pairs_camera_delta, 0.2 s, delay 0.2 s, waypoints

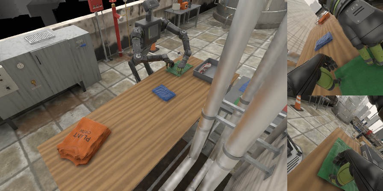R 301 -340 1900, 8 70 71, 67 -56 48, 35, tips 15 22 124, 21 72 126, 4 72 125, -12 72 122, -28 75 110. L 411 -275 1819, 3 72 69, 67 -53 53, 35, tips 15 -22 125, 21 -72 125, 4 -72 125, -13 -72 122, -27 -75 110. Base. Camera 1113, -4 -73 -68

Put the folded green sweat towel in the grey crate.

R: position x=+15 y=+11 z=+14 rotation rx=+0.0 ry=+0.4 rz=-0.1 thumb thumb_x=-1 thumb_y=+0 thumb_z=+0 index index_x=+0 index_y=+0 index_z=+0 middle middle_x=+0 middle_y=+1 middle_z=+0 ring ring_x=+0 ring_y=+0 ring_z=+0 little little_x=+0 little_y=+1 little_z=+0 | L: position x=+6 y=+11 z=+16 grip=+1 thumb thumb_x=+0 thumb_y=+0 thumb_z=+0 index index_x=+0 index_y=+0 index_z=+0 middle middle_x=+0 middle_y=+0 middle_z=+0 ring ring_x=+0 ring_y=+0 ring_z=+0 little little_x=+0 little_y=+0 little_z=+0 | base forward=+0 left=+0 turn_left=+0.0
